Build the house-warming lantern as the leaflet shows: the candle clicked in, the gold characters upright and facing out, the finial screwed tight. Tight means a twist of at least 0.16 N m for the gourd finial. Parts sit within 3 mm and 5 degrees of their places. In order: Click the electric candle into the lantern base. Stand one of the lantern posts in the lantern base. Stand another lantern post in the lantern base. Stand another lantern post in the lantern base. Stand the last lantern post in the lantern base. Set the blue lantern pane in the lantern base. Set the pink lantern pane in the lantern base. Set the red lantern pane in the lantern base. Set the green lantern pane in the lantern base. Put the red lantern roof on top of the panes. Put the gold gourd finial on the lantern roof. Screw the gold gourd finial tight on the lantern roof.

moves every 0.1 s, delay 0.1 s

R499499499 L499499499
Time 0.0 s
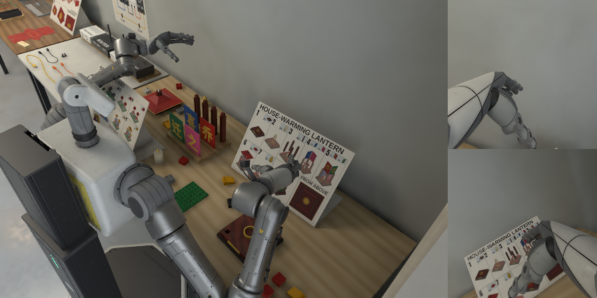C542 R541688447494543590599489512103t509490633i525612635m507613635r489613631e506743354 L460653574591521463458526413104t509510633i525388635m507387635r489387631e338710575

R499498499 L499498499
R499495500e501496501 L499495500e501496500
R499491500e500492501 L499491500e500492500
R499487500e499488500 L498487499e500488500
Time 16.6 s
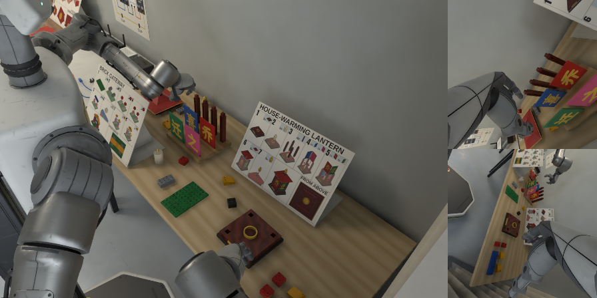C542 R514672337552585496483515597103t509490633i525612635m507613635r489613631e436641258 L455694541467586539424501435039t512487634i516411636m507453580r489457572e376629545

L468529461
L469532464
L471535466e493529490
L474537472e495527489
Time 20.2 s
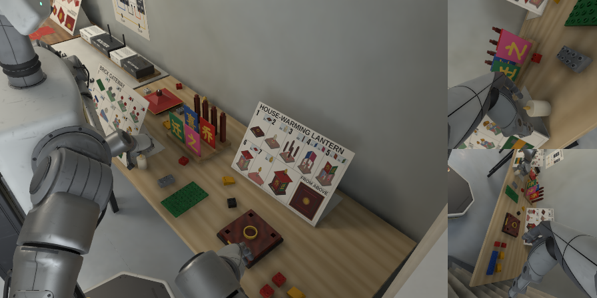C542 R514672337552585496483515597103t509490633i525612635m507613635r489613631e437641258 L417739508466586539424500435038t512487634i516411636m507453580r489457572e360657531

L499515499
L499507500t500497500i500504500
Lt500498500
Li500502500
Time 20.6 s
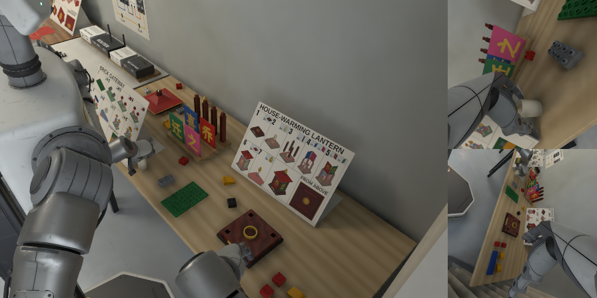C542 R514672337552585496483515597103t509490633i525612635m507613635r489613631e437641258 L417745508466586539424500435032t513483634i516416636m507453580r489457572e361660529

Lt500498500i500503500
Lt501497500i500506500
Lt501496500i500506500
Li500506500
Lt501496500i500506500m500499500
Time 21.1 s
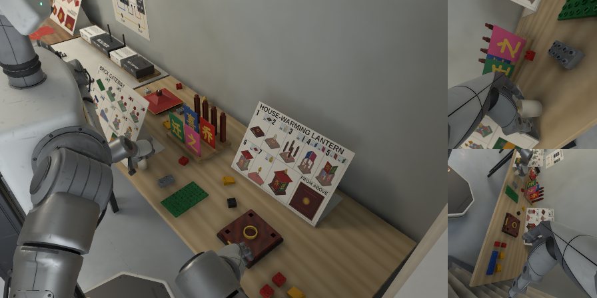C542 R514672337552585496483515597103t509490633i525612635m507613635r489613631e437641258 L417745508466586539424500435025t514479634i516422636m507454580r489457572e361660529

Li500506500
Lt501496500i500506499
Lt501496500i500502499
Li500506498r500500499
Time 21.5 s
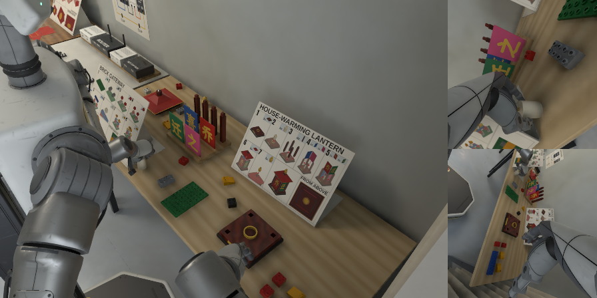C542 R514672337552585496483515597103t509490633i525612635m507613635r489613631e437641258 L417745508466586539424500435021t514477634i516427636m507453580r489457572e361660529

Lt501490498i501511497m500500497r500500497
Lt501486497i502516496
Lt501486497m500500496r500500497
Lt501485497m500500497r500500497
